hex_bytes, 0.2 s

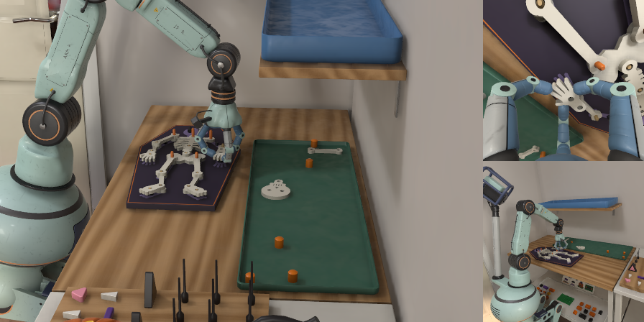R -44 713 1734, -2 100 0, -28 -1 96, 35, tips 0 -27 132, 22 12 132, -22 13 132. Base. Camera 745, 0 38 92, 100 -1 0

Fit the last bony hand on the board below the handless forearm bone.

8027FE851800800800C7B800800800800800800800800800800800800
